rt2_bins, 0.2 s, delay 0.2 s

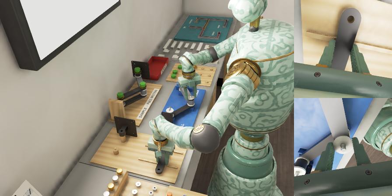R 341 -7 91, -12 9 -99, -79 -61 4, 37. L 343 411 21, 0 0 -100, 100 6 0, 32. Base. Camera -27 1202 1018, 38 -71 -59, -91 -41 -8

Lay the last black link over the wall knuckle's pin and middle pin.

0 127 129 127 123 124 128 255 128 128 128 128 128 128 206 128 128 128
